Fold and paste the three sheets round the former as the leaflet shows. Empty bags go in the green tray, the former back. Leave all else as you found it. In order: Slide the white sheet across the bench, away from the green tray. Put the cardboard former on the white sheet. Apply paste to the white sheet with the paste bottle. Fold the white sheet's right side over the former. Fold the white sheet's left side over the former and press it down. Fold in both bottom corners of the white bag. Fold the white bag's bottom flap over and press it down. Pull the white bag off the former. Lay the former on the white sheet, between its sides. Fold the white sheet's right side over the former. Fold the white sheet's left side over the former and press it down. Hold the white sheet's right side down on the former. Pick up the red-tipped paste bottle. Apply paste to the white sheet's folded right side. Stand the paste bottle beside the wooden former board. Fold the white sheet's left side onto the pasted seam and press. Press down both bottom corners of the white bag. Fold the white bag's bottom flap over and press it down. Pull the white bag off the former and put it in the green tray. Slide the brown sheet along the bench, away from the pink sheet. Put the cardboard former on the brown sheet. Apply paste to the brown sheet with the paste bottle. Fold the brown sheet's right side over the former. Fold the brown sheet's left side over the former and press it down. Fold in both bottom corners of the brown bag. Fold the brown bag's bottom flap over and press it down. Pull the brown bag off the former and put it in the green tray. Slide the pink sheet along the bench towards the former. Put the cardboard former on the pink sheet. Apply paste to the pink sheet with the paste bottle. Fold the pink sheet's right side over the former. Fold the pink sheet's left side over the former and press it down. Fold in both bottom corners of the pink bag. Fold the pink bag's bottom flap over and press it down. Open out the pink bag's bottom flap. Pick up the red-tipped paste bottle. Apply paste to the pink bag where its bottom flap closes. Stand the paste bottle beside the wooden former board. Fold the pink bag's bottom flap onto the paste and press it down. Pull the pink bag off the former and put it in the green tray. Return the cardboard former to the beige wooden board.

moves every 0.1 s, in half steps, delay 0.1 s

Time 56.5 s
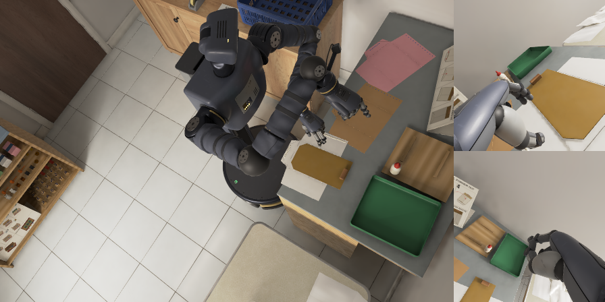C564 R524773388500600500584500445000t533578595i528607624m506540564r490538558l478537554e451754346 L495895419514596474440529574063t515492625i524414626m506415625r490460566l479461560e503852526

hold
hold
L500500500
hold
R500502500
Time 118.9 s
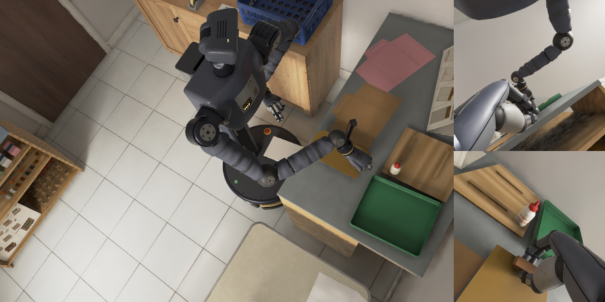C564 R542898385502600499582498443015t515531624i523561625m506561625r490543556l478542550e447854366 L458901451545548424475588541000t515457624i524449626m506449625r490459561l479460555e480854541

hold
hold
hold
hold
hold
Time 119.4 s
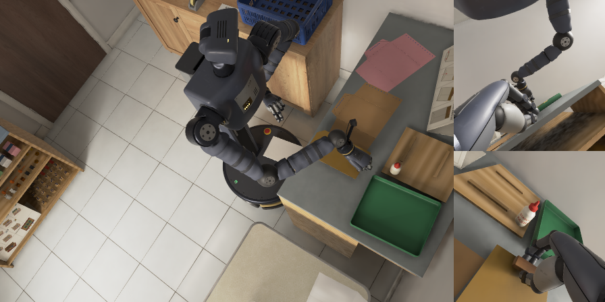C564 R542898385502600499582498443015t515531624i523561625m506561625r490543556l478542550e447854366 L458901451545548424475588541000t515457624i524449626m506449625r490459561l479460555e480854541

hold
hold
hold
hold
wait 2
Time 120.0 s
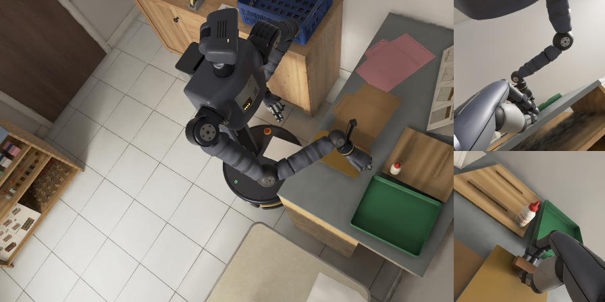C564 R542898385502600499582498443015t515531624i523561625m506561625r490543556l478542550e447854366 L458901451545548424475588541000t515457624i524449626m506449625r490459561l479460555e480854541

hold
hold
hold
hold
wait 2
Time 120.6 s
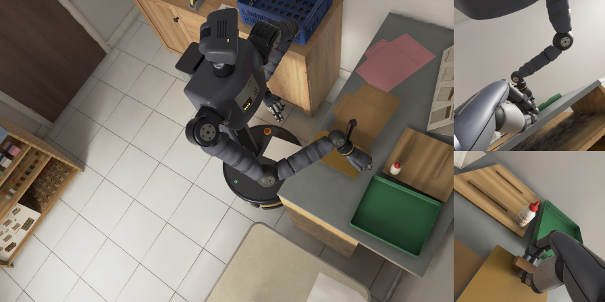C564 R542898385502600499582498443015t515531624i523561625m506561625r490543556l478542550e447854366 L458901451545548424475588541000t515457624i524449626m506449625r490459561l479460555e480854541

hold
hold
hold
hold
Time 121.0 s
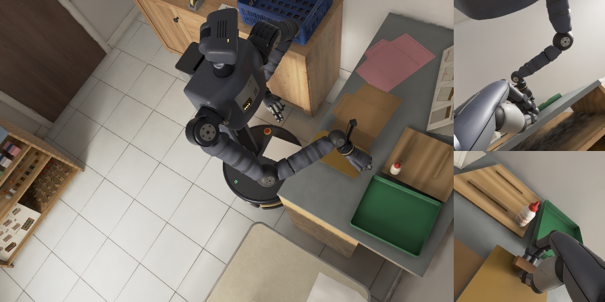C564 R542898385502600499582498443015t515531624i523561625m506561625r490543556l478542550e447854366 L458901451545548424475588541000t515457624i524449626m506449625r490459561l479460555e480854541

hold
hold
hold
hold
hold
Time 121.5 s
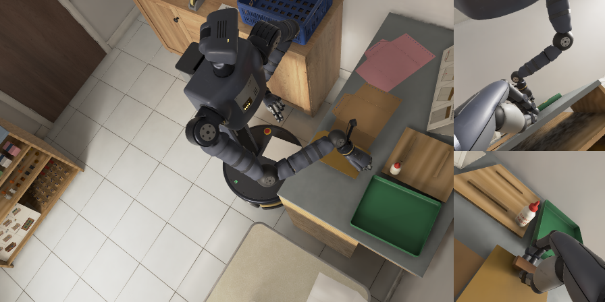C564 R542898385502600499582498443015t515531624i523561625m506561625r490543556l478542550e447854366 L458901451545548424475588541000t515457624i524449626m506449625r490459561l479460555e480854541

hold
hold
hold
hold
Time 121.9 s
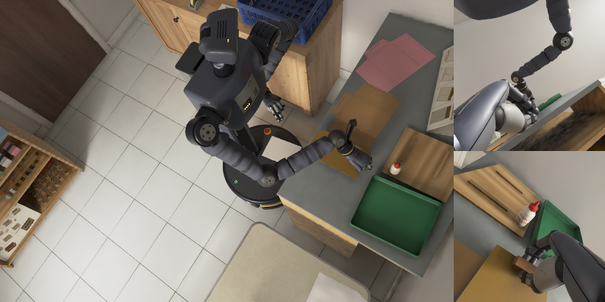C564 R542898385502600499582498443015t515531624i523561625m506561625r490543556l478542550e447854366 L458901451545548424475588541000t515457624i524449626m506449625r490459561l479460555e480854541

hold
hold
hold
hold
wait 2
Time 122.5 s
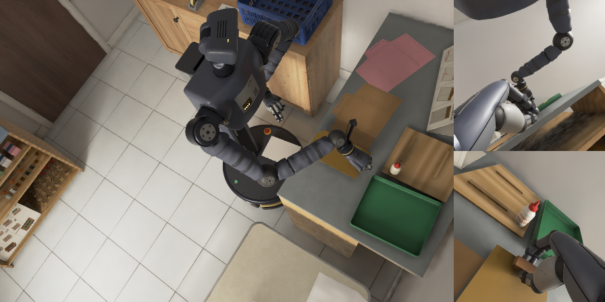C564 R542898385502600499582498443015t515531624i523561625m506561625r490543556l478542550e447854366 L458901451545548424475588541000t515457624i524449626m506449625r490459561l479460555e480854541

hold
hold
hold
hold
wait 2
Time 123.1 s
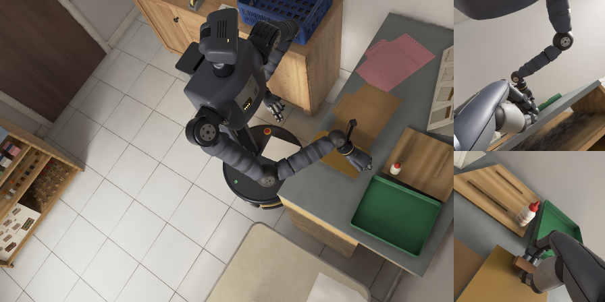C564 R542898385502600499582498443015t515531624i523561625m506561625r490543556l478542550e447854366 L458901451545548424475588541000t515457624i524449626m506449625r490459561l479460555e480854541

hold
hold
hold
hold
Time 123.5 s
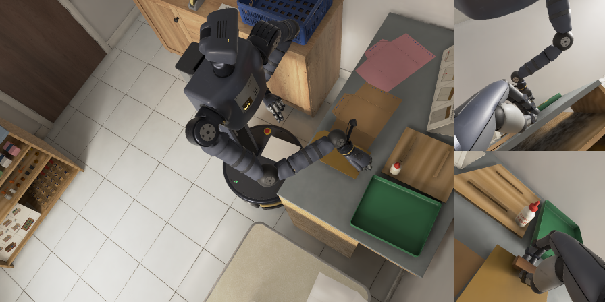C564 R542898385502600499582498443015t515531624i523561625m506561625r490543556l478542550e447854366 L458901451545548424475588541000t515457624i524449626m506449625r490459561l479460555e480854541

hold
hold
hold
hold
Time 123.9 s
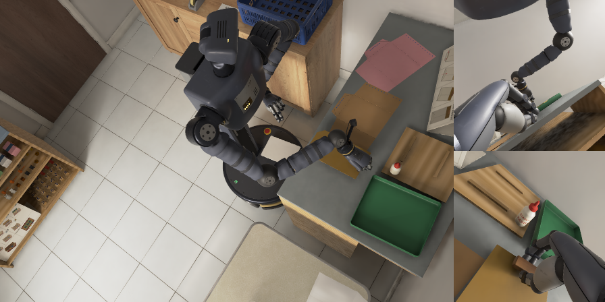C564 R542898385502600499582498443015t515531624i523561625m506561625r490543556l478542550e447854366 L458901451545548424475588541000t515457624i524449626m506449625r490459561l479460555e480854541

hold
hold
hold
hold
hold
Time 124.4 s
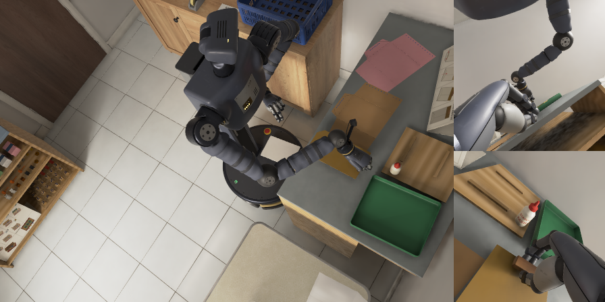C564 R542898385502600499582498443015t515531624i523561625m506561625r490543556l478542550e447854366 L458901451545548424475588541000t515457624i524449626m506449625r490459561l479460555e480854541

hold
hold
hold
Re504494493
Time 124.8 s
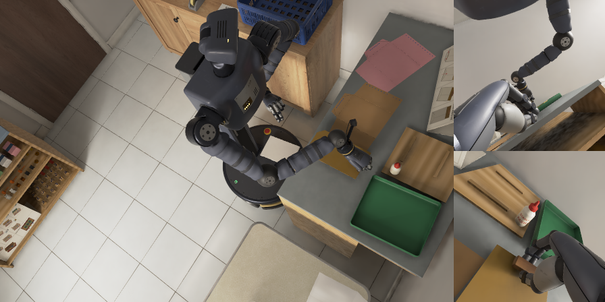C564 R542898385502600499582498443015t515531624i523561625m506561625r490543556l478542550e447854366 L458901451545548424475588541000t515457624i524449626m506449625r490459561l479460555e480854541

Re510480476
Re516466463
Re520458461
Re522454464
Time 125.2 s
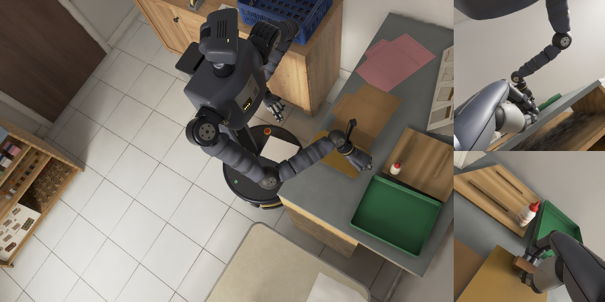C564 R542898385502600499582498443015t515531624i523561625m506561625r490543556l478542550e450847360 L458901451545548424475588541000t515457624i524449626m506449625r490459561l479460555e480854541

R500498500e522452469
Re522452473
Re520456479
Ri499492497m500494498
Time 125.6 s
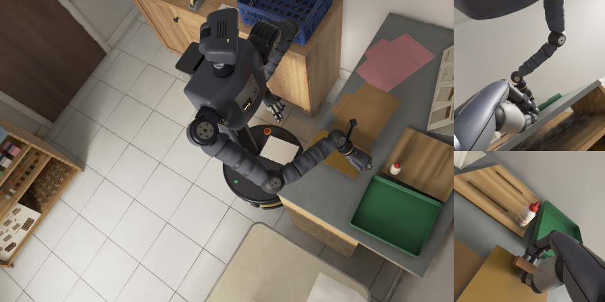C564 R542898385502600499582498443015t515531624i523561625m506561625r490543556l478542550e454839355 L458901451545548424475588541000t515457624i524449626m506449625r490459561l479460555e480854541

hold
R498500499
hold
hold
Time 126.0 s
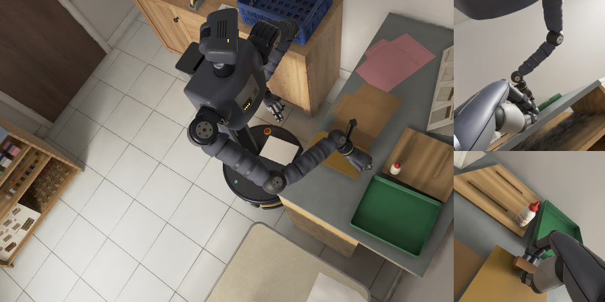C564 R542898385502600499582498443015t515531624i524560625m506561626r490543556l478542550e455837353 L458901451545548424475588541000t515457624i524449626m506449625r490459561l479460555e480854541

hold
hold
L500506500504500500500
L502520501512500499500
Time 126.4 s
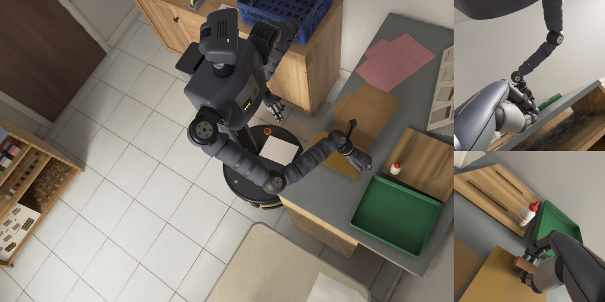C564 R542898385502600499582498443015t515531624i524560625m506561626r490543556l478542550e455837353 L458901451545548424475588541000t515457624i524449626m506449625r490459561l479460555e480854541

Rt502518494m500493497 L503536504520500496500
L504552506529500496500
L503566508538500496500
L501580516547500496500
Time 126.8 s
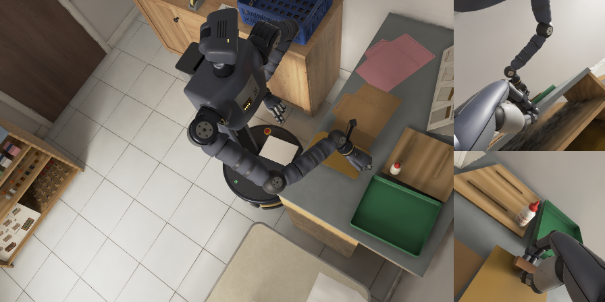C564 R542898385502600499582498443015t515531624i524560625m506561625r490543556l478542550e455837353 L459909452546558432477581553000t515457624i524449626m506449625r490459561l479460555e479854541

L499592524553504497500
L495602536556508499500
L490608546561510504500
L480608557563514507500e483498507
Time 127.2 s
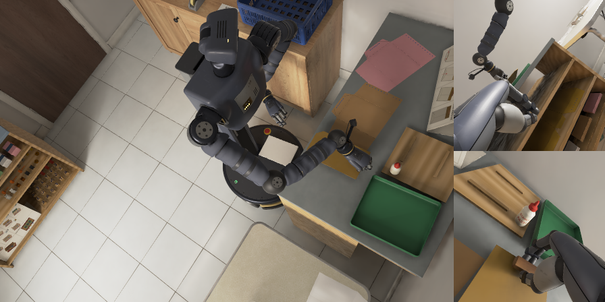C564 R542898385502600499582498443015t515531624i524560625m507561625r490543556l478542550e455837353 L458934460545581462481551584000t515457624i524449626m506449625r490459561l479460555e477854541

L470604568564518514500e481496511
L461598579562520520500e485498508
L450588582556524526500e484498505
L438574583550526534500e483498507
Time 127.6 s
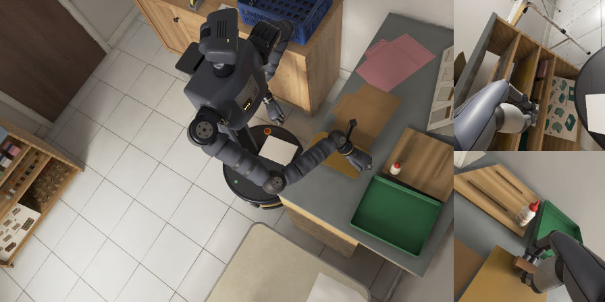C564 R542898385502600499582498443015t515531624i524560625m507561625r490543556l478542550e455837353 L452955475534594494489510599000t515457624i524449626m506449625r490459561l479460555e474854542

Rt503518494 L428558576541524539500e483498507
L423540564528522543500e482500504
L422524553517518547500e484498505
L428510537506514546500e484498505
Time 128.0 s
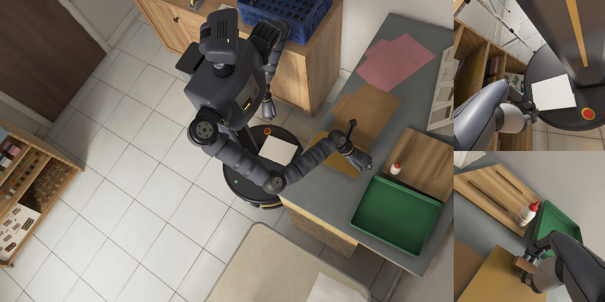C564 R542898385502600499582498443015t516531624i524561625m507561625r490543556l478542550e455837353 L433969494504598522513478597000t515457624i524449626m506449625r490459561l479460555e468854544

L435498519494508544500e484498505
L448488501483500538500
L465482485476492530500e482498504
L483480476471486521500e485498504
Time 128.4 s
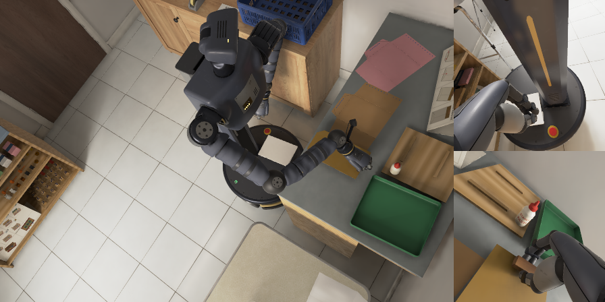C564 R542898385502600499582498443015t516531624i524561625m507561625r490543556l478542550e455837353 L420969497478596517522488597000t515457624i524449626m506449625r490459561l479460555e465853545

L507480468467480512500e485498504
L522480469467476504500e482496504
L539482471469472495500e482496504
L551484474470470487500e485496504
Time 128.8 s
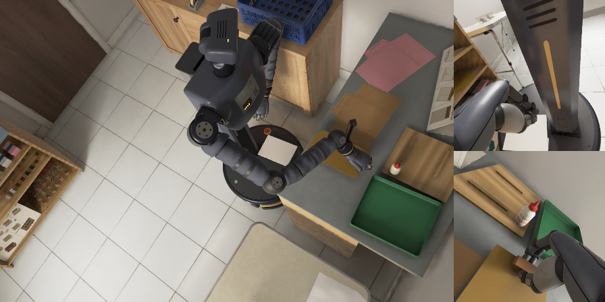C564 R542898385502600499582498443015t516531624i524561625m507561625r490543556l478542550e455837353 L421963489468594487506516599000t515457624i524449626m506449625r490459561l479460555e461852546

L560486483475470483500e487498504
L564488492479472479500e485496504
L564490498485472477500e486498502
L559492503488474479500e488498501
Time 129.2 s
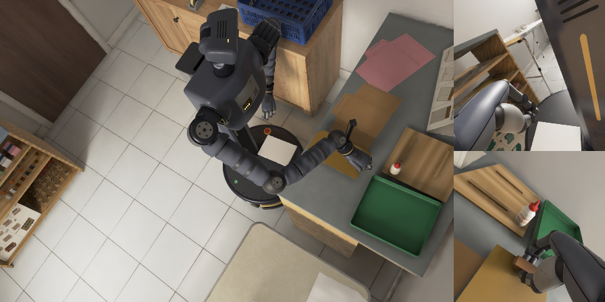C564 R542898385502600499582498443015t516531624i524561625m507561625r490543556l478542550e455837353 L434961485484593467490532594000t515457624i524449626m506449625r490459561l479460555e459852547

L550494507492478480500e490500502
L542494510496482482500e492500503
L534496508496488485500e495498502
L521498506498492490500e496500500
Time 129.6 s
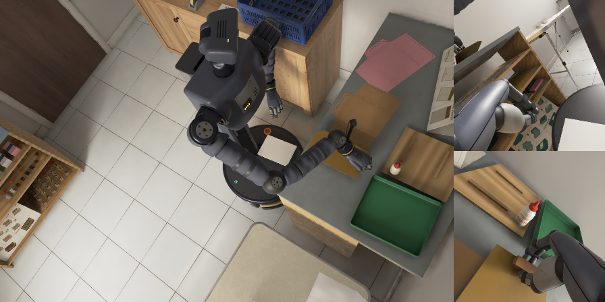C564 R542898385502600499582498443015t516531624i524561625m507561625r490543556l478542550e455837353 L447959486506591459480541589000t515457624i524449626m506449625r490459561l479460555e457851547

hold
L501500503
hold
L500500500
